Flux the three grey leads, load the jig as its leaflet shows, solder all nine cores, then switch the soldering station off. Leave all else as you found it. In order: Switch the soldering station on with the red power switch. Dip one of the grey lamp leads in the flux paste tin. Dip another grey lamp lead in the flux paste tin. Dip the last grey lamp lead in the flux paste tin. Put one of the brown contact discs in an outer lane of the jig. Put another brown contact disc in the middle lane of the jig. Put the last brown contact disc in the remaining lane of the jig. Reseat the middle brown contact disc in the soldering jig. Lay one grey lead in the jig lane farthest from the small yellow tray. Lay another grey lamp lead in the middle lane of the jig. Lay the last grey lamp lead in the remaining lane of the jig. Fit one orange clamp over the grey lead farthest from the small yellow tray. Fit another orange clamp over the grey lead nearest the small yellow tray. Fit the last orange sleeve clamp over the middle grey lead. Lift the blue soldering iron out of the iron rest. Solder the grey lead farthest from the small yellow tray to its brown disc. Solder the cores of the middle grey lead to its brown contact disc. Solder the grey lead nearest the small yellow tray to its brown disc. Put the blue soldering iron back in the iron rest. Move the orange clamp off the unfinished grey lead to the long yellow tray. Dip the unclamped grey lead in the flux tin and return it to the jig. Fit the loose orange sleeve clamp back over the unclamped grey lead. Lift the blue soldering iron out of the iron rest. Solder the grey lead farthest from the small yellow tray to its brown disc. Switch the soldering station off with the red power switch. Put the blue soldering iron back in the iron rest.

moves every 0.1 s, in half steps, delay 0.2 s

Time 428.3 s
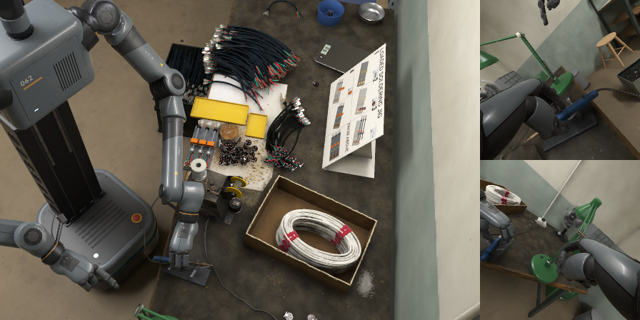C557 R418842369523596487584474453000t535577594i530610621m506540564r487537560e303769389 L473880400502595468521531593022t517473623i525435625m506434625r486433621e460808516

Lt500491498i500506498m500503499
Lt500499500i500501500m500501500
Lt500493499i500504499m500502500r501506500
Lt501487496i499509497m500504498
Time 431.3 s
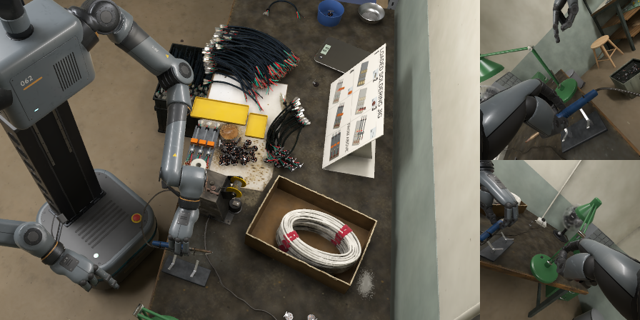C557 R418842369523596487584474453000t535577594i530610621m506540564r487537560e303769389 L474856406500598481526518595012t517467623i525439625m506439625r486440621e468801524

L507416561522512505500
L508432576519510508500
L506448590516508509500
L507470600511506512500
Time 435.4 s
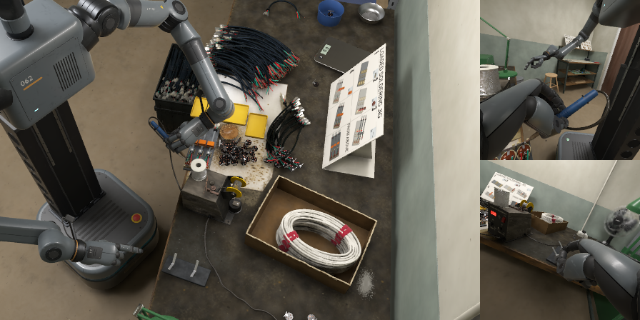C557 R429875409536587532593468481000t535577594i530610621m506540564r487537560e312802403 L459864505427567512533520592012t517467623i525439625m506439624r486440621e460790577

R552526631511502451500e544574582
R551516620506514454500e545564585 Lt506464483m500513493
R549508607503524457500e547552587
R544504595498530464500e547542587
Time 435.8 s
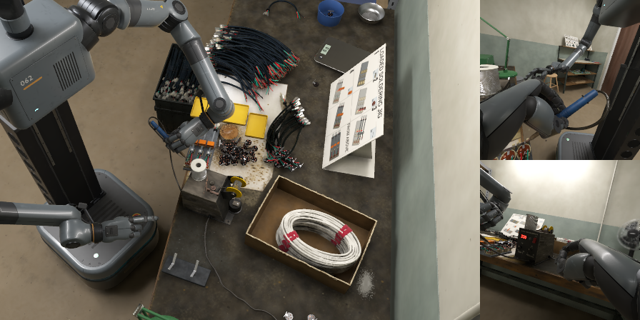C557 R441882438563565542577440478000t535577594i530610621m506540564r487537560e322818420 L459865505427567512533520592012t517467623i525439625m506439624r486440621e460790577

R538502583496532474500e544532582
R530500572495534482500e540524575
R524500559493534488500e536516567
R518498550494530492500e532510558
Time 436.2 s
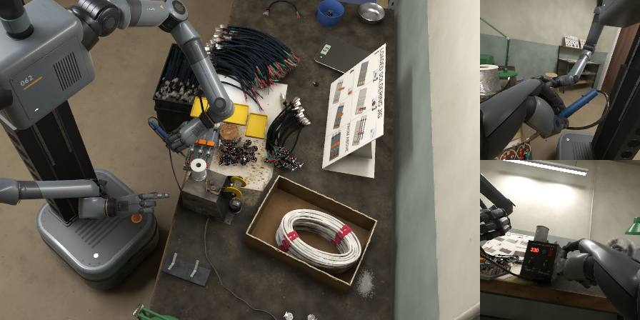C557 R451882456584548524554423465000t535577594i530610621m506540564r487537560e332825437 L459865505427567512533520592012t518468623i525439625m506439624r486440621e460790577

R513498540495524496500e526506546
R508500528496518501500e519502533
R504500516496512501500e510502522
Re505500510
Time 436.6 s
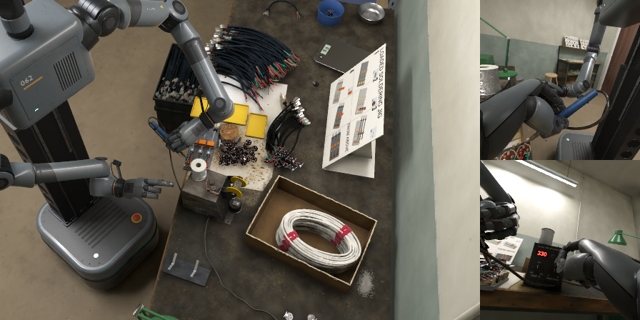C557 R455882465590544506542419458000t535577594i530610621m506540564r487537560e337826446 L459865505427567512533520592012t518468623i525439625m506439624r486440621e460790577

R499500502
hold
hold
R512504502
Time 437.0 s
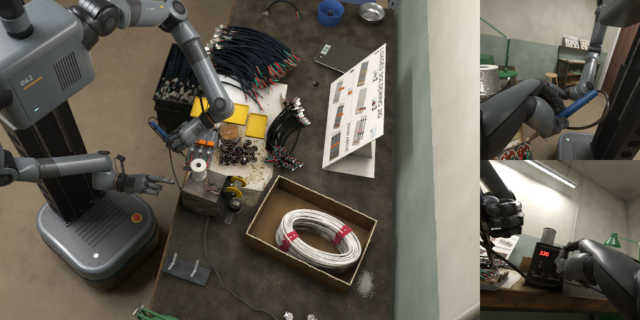C557 R455882467590544500540419458000t535577594i530610621m506540564r487537560e339826449 L459865505427567512533520592012t518468623i525439625m506439624r486440621e460790577

R524510503
R529512502502500501500
R529510501
R524506497
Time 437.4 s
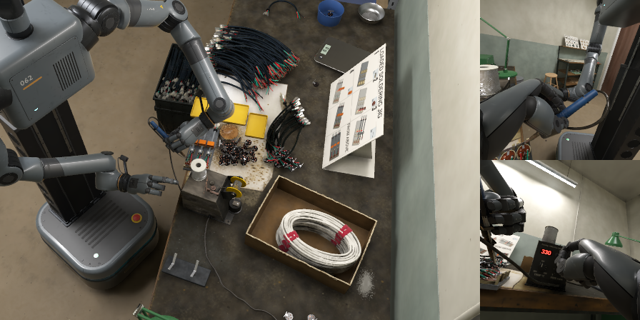C557 R460883467590544501540419457000t535577594i530610621m506540564r487537560e344826450 L459865505427567512533520592012t518468623i525439625m506439624r486440621e460790577

R518502495
R509500497
hold
hold
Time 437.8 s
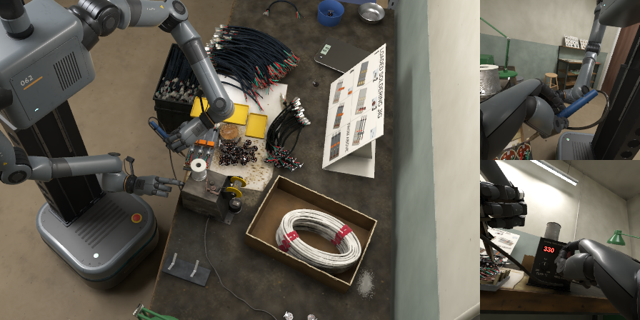C557 R464884467590544501540419457000t535577594i530610621m506540564r487537560e349826451 L459865505427567512533520592012t518468623i525439625m506439624r486440621e460790577

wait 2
L499506502
L499512502
L499514502
L499514502
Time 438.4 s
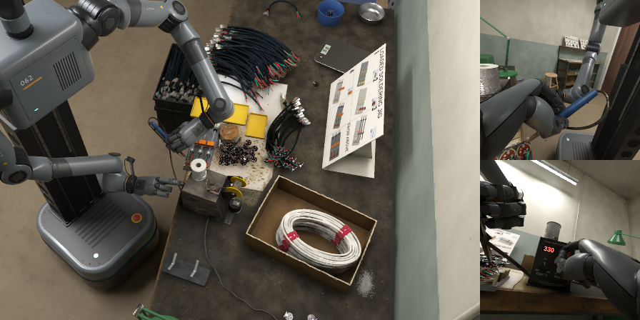C557 R464884466590544501540419457000t535577594i530610621m506540564r487537560e349826450 L458865505426567512533520592012t518468623i525439625m506439624r486440621e460790577

hold
L498502501
hold
hold
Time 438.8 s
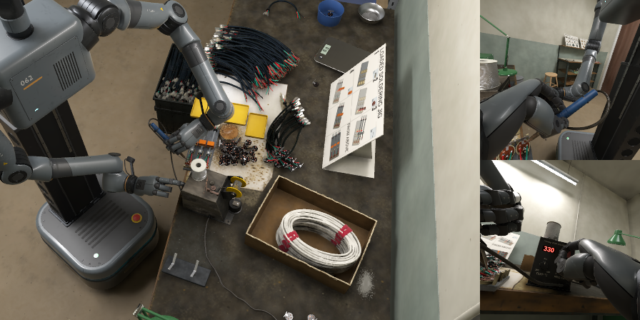C557 R464884466590545501540419457000t535577594i529610621m506540564r487537560e349826450 L458868505427567512533520592012t518468623i525439625m506439624r486440621e459792576

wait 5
L501504498
L499510496
L499510498t504465483i498522490m500513493
L500506500
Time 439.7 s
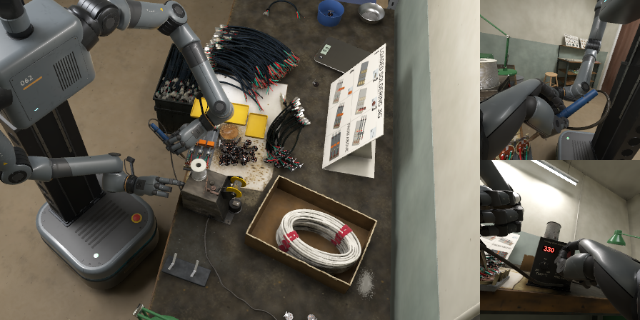C557 R464884466590544501540419457000t535577594i530610621m506540564r487537560e349826450 L458869505427567512533520592012t518468623i525439625m506439624r486440621e459793575

L499504502
L500504500
hold
L500500500
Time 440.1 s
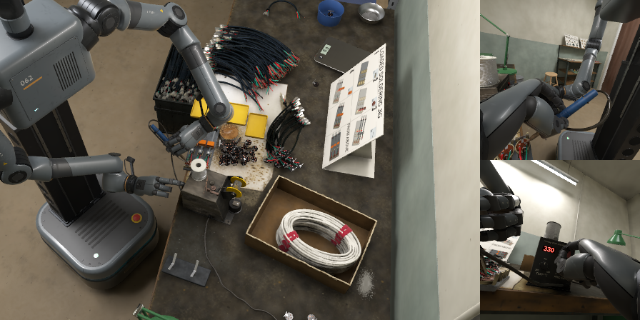C557 R464884466590544501540419457000t535577594i530610621m506540564r487537560e349826450 L458870505427567512533520592012t517468623i525439624m506439624r486440621e459793575

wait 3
L500500500
L502502501
hold
L500502500
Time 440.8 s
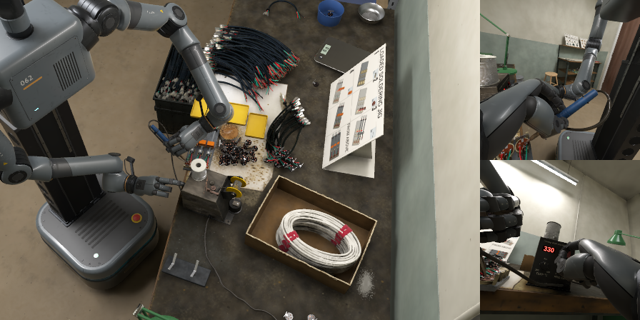C557 R464884466590544501540419457000t535577594i530610621m506540564r487537560e349826450 L458870505427567512533520592012t517468623i525439624m506439624r486440621e459794574

hold
hold
hold
hold
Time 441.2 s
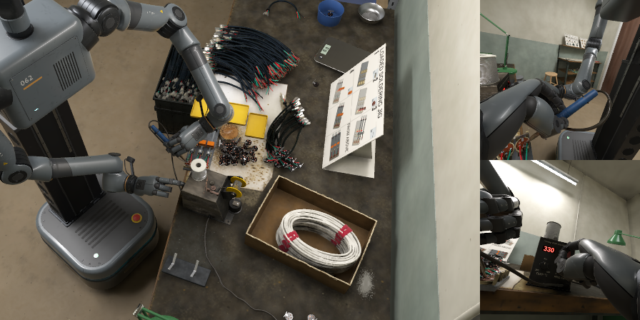C557 R464884466590544501540419457000t535577594i530610621m506540564r487537560e349826450 L458871505427567512533520592012t517468623i525439624m506439624r486440621e459794574

hold
R507500496 L500500500
R514500494
hold
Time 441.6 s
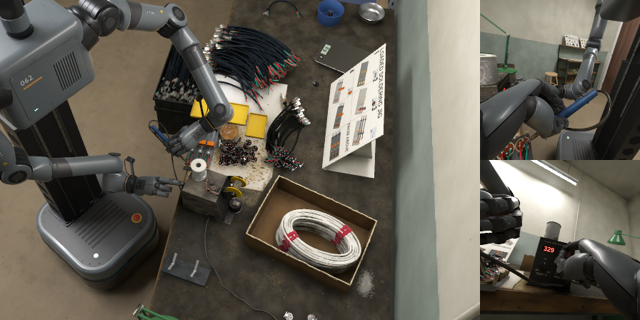C557 R464884466590545501540419457000t535577594i530610621m506540564r487537560e349826450 L458871505427567512533520592012t517468623i525439624m506439624r486440621e459794574

R509500497
Ri500502499
hold
hold
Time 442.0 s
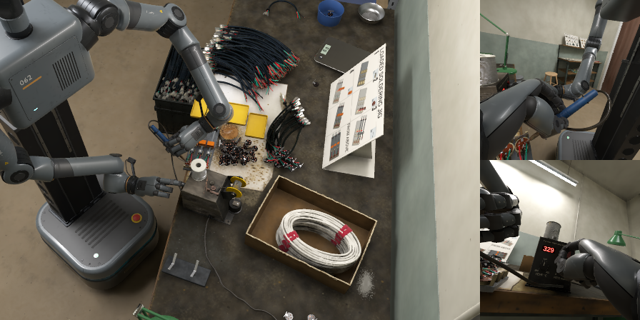C557 R465884466590543500539418458000t535577594i529609621m506540564r487537560e351826451 L458871505427567512533520592012t517468623i525439624m506439624r486440621e459794574

R506500500
R499500502i500502499
R494500505i500503499
R494500505
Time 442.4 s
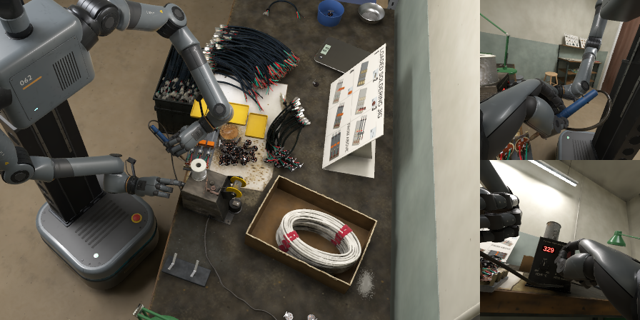C557 R464884466590544500540419458000t535577594i529609621m506540564r487537560e350826451 L458871505427567512533520592012t517468623i525439624m506439624r486440621e459794574

Ri500501500
R498500499i500499500
hold
Ri500499500
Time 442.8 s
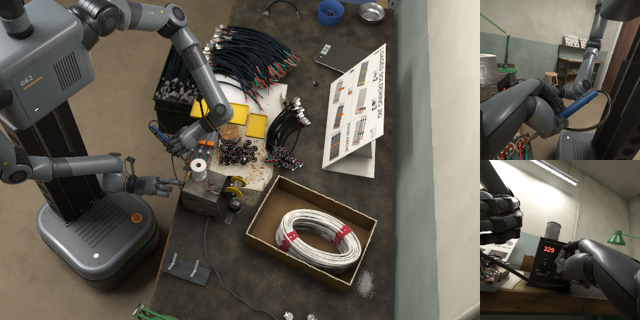C557 R464884466590544501540419457000t535577594i530611620m506540564r487537560e349826451 L458871505427567512533520592012t517468623i525439624m506439624r486440621e459794574

hold
hold
hold
hold
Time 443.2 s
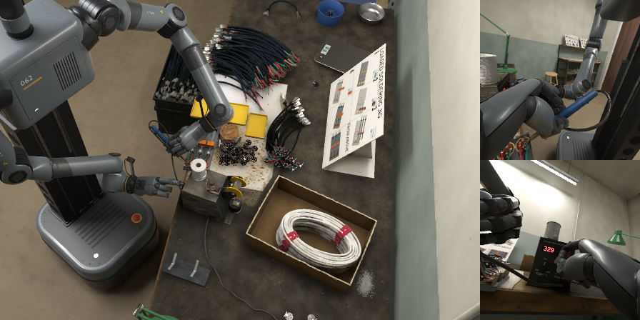C557 R464884466590544501540419457000t535577594i530610620m506540564r487537560e349826451 L458871505427567512533520592012t517468623i525439624m506439624r486440621e459794574

hold
L500498500
L500494500
L500490500
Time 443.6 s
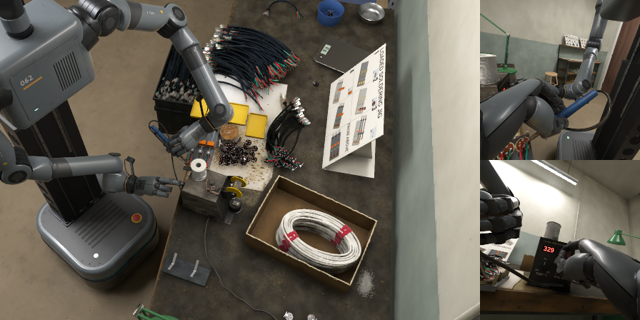C557 R464884466590544501540419457000t535577594i530610620m506540564r487537560e349826451 L458871505427567512533520592012t517468623i525439624m506439624r486440621e459794574

L502488499
L507490498
L511494497
L513498498
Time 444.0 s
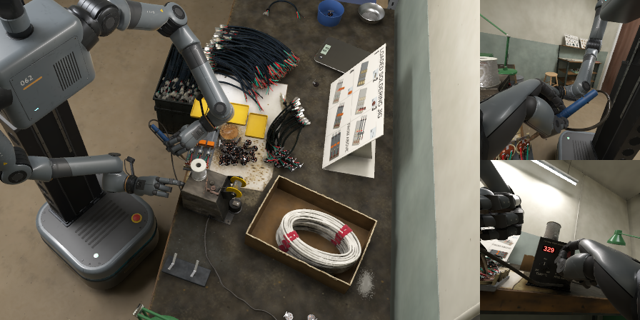C557 R464884466590544501540419457000t535577594i530610620m506540564r487537560e349826451 L459869505427567512533520592012t517468623i525439624m506439624r486440621e459793575

L513500498
L510500501
L506502502
hold
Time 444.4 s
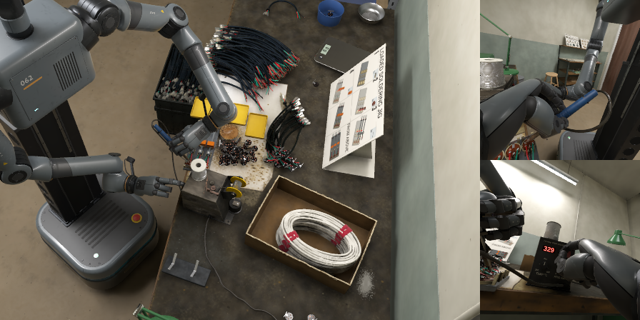C557 R464884466590545501540419457000t535577594i530610620m506540564r487537560e349826451 L462869504427567512533520592012t517468623i525439624m506439624r486440621e460793573

hold
hold
hold
hold
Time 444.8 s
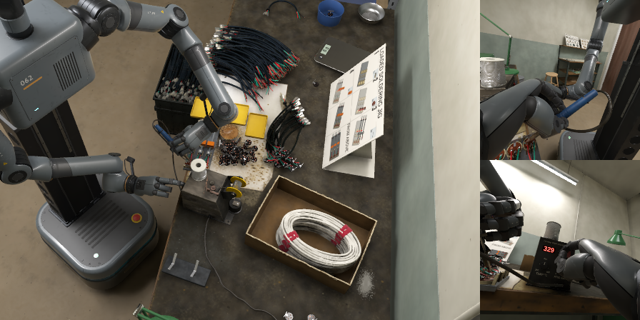C557 R464884466590544501540419457000t535577594i530610620m506540564r487537560e349826451 L462869505427567512533520592012t517468623i525439624m506439624r486440621e460793573

L500504500
L500506500
L498506499
L500506500
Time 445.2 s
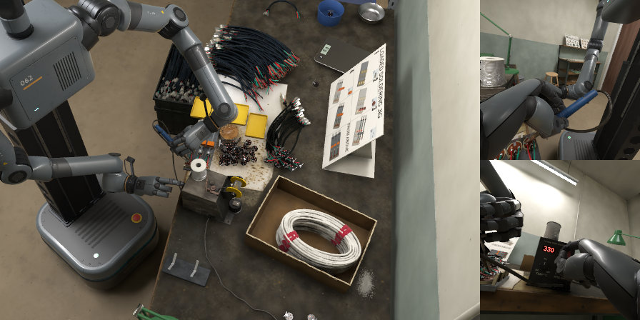C557 R464884466590544501540419457000t535577594i530610620m506540564r487537560e349826451 L462870504426567512533520592012t517468623i525439624m506439624r486440621e460794573

hold
L500502500
L500502500
hold
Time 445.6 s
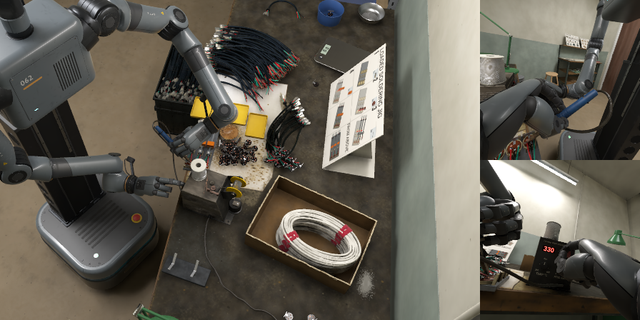C557 R464884466590544501540419457000t535577594i530610620m506540564r487537560e349826451 L462871504427567512533520592012t517468623i525439624m506439624r486440621e460795572

hold
hold
hold
R507500498 L500500500
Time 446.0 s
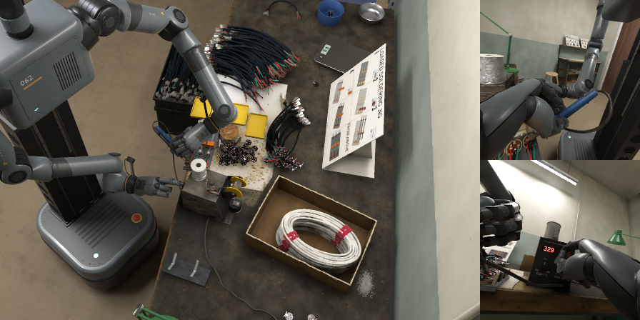C557 R464884466590544501540419457000t535577594i530610620m506540564r487537560e349826451 L462871504427567512533520592012t517468623i525439624m506439624r486440621e460795572

R514500496
R512500495
hold
hold
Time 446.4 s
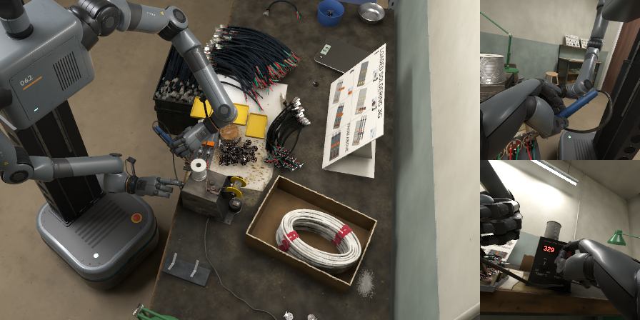C557 R465884466590544500540419457000t535577594i529609621m506540564r487537560e350826451 L462871505427567512533520592012t517468623i525439624m506439624r486440621e460795572

hold
Ri500501500
hold
R499500502
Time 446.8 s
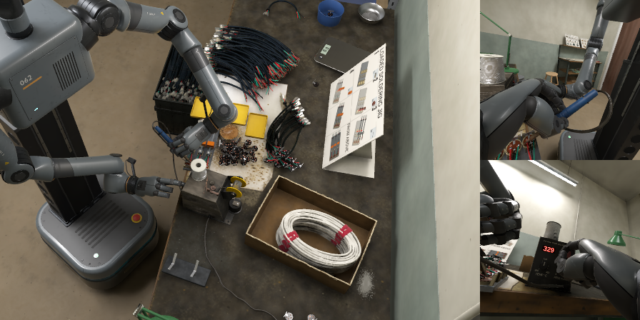C557 R465884466590543500539418458000t535577594i529609621m506540564r487537560e351826451 L462871505427567512533520592012t517468623i525439624m506439624r486440621e460795572

R493500504
Ri500502500
Ri500501500
hold
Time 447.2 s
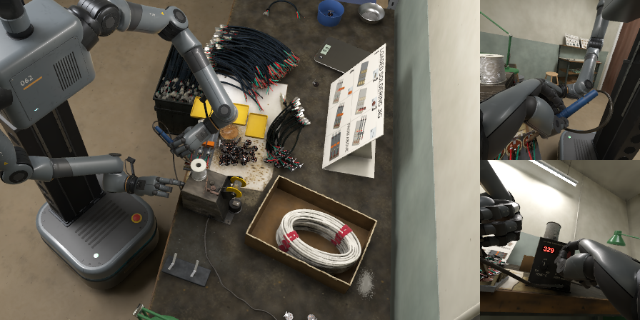C557 R464884466590544500540419457000t535577594i530610621m506540564r487537560e349826451 L462871504427567512533520592012t517468623i525439624m506439624r486440621e460795572

Ri500499500
hold
hold
hold
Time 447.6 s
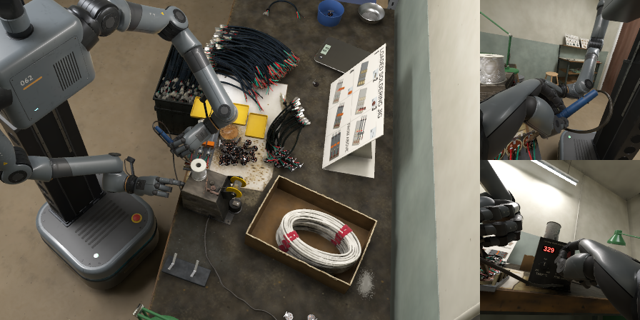C557 R464884466590544501540419457000t535577594i529610621m506540564r487537560e349826451 L462871504427567512533520592012t517468623i525439624m506439624r486440621e460795572

hold
hold
hold
L500496500
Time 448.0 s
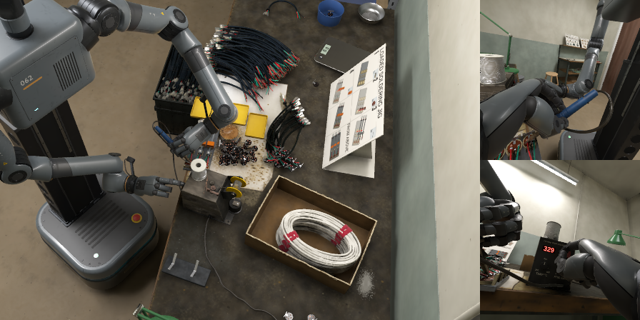C557 R464884466590544501540419457000t535577594i529610621m506540564r487537560e349826451 L462871504427567512533520592012t517468623i525439624m506439624r486440621e460795572

L500494500
L500490500
L500488500e507490504
L497490503
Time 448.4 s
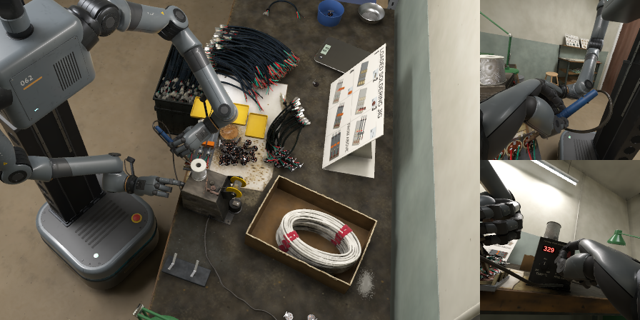C557 R464884466590544501540419457000t535577594i529610621m506540564r487537560e349826451 L462870504427567512533520592012t517468623i525439624m506439624r486440621e460794572

L492494506
L491498508
L493502508
L496504505
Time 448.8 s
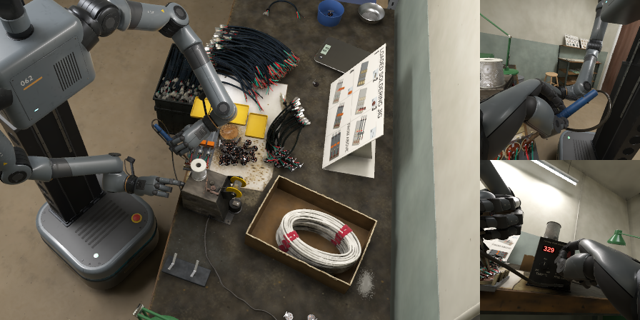C557 R464884466590544501540419457000t535577594i529610621m506540564r487537560e349826451 L461869505427567512533520592012t517468623i525439624m506439624r486440621e460793574

hold
L500500500
hold
hold
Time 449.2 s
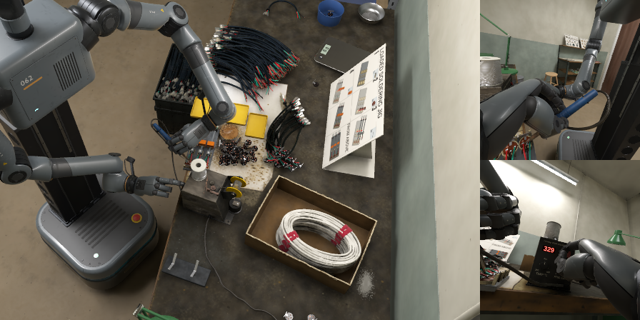C557 R464884466590545501540419457000t535577594i529610621m506540564r487537560e349826451 L460869506427567512533520592012t517468623i525439624m506439624r486440621e460792574

L499502502
L499506502
L500506500
L500504500
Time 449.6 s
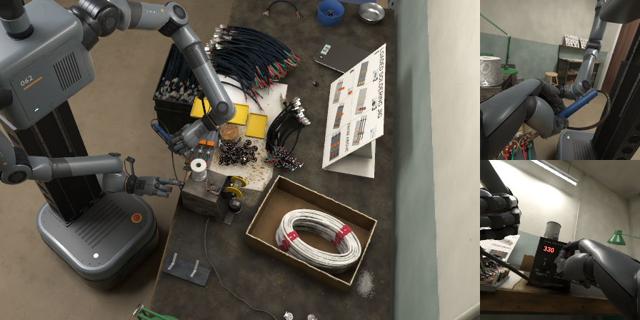C557 R464884466590544501540419457000t535577594i529610621m506540564r487537560e349826451 L460870506427567512533520592012t517468623i525439624m506439624r486440621e460792574

L500504500
hold
hold
L500502500
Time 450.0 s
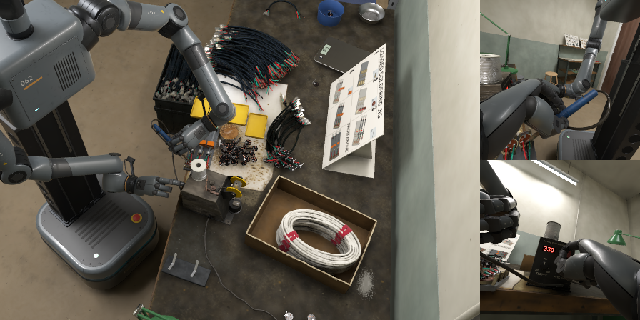C557 R464884466590544501540419457000t535577594i529610621m506540564r487537560e349826451 L460871506427567512533520592012t517468623i525439624m506439624r486440621e460793574

hold
L500500500
hold
hold
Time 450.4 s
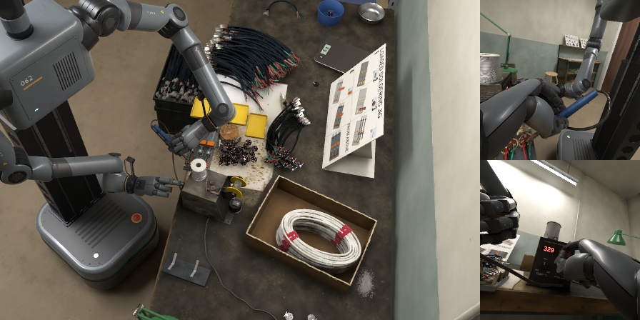C557 R464884466590544501540419457000t535577594i529610621m506540564r487537560e349826451 L460871506427567512533520592012t517468623i525439624m506439624r486440621e460794574

R507500498
R514500496
R512500495
hold
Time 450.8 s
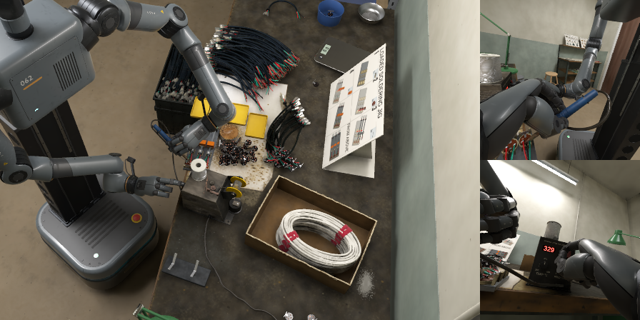C557 R464884466590544501540419457000t535577594i529610621m506540564r487537560e350826451 L460871506427567512533520592012t517468623i525439624m506439624r486440621e460794574

hold
Ri500502499
hold
R507500498
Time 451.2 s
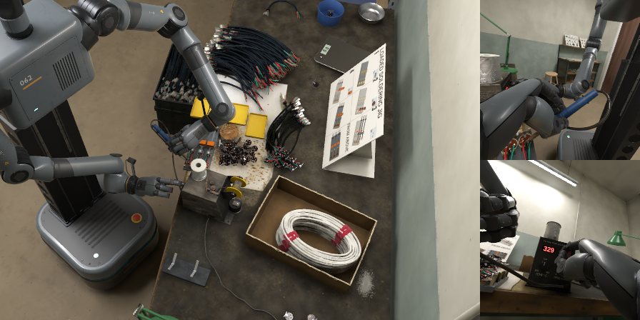C557 R465884466590543500539418458000t535577594i529609621m506540564r487537560e350826451 L460871506427567512533520592012t517468623i525439624m506439624r486440621e460794574

R500500500i500503499
R493502504
hold
R498500501i500501500
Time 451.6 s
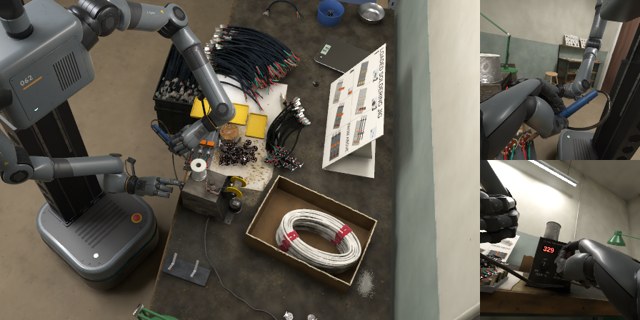C557 R464884466590544500540419457000t535577594i530611620m506540564r487537560e349826451 L460871506427567512533520592012t517468623i525439624m506439624r486440621e460794574

Ri500499500
hold
hold
hold
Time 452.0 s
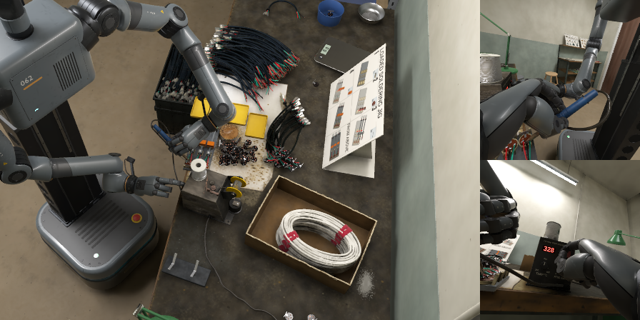C557 R464884466590544501540419457000t535577594i530610620m506540564r487537560e349826451 L460871506427567512533520592012t517468623i525439624m506439624r486440621e460794574

hold
hold
hold
hold
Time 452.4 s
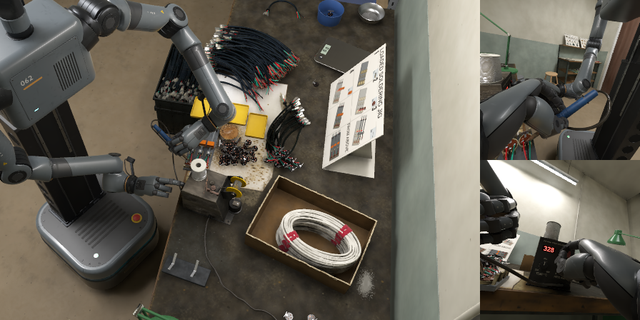C557 R464884466590544501540419457000t535577594i530610620m506540564r487537560e349826451 L460871506427567512533520592012t517468623i525439624m506439624r486440621e460794574

L500496500
L500494500
L501490498
L501486496
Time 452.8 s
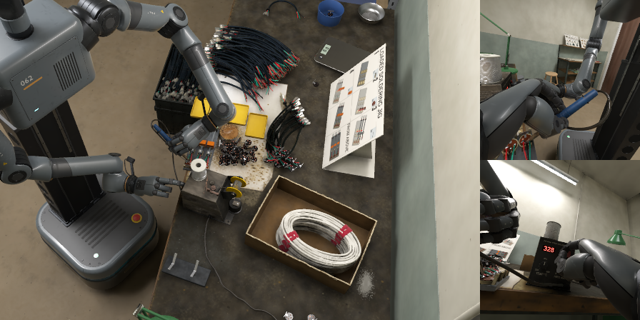C557 R464884466590544501540419457000t535577594i530610620m506540564r487537560e349826451 L460871506427567512533520592012t517468623i525439624m506439624r486440621e460793574

L507480485
L513474472
L514472469
L511478472
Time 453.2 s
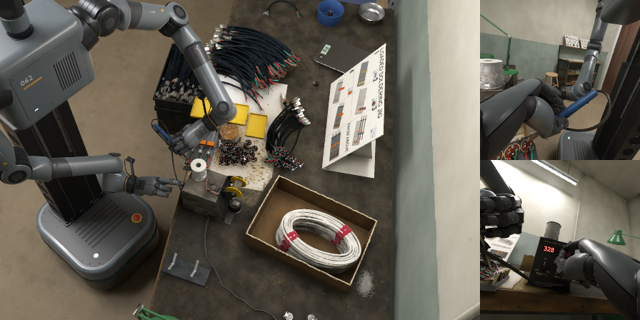C557 R464884466590544501540419457000t535577594i530610620m506540564r487537560e349826451 L461867504427567512533520592012t517468623i525439624m506439624r486440621e460792574

L507486483
hold
hold
hold
